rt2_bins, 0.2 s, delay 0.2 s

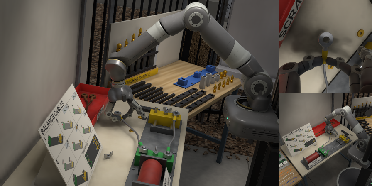R 612 -57 877, -19 -9 -98, -88 -42 21, 5, tips 0 -18 158, 30 98 175, 0 11 160, -30 98 175. Camera 548 1756 1751, 0 -93 -38, -99 -5 13

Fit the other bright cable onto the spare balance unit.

0 128 128 131 128 128 128 255 128 128 128 128 128 128 128 128 128 128 127 129
